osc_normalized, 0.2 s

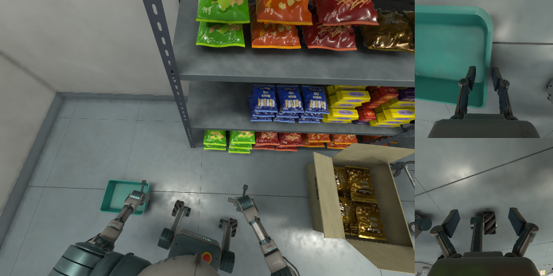R 381 -174 190, 0 -1 -100, 0 -100 1, 96. L 227 435 88, -3 12 -99, 22 -97 -12, 34. Base. Head 17 69. Camera 348 18 1273, 34 11 -93, 30 -96 0

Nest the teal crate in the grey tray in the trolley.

[0.000, 0.000, 0.000, 0.000, 0.000, 0.000, -1.00, -0.002, 0.002, -0.092, 0.000, 0.000, 0.000, 0.28, 0.000, 0.000, 0.000, 0.000, 0.000]
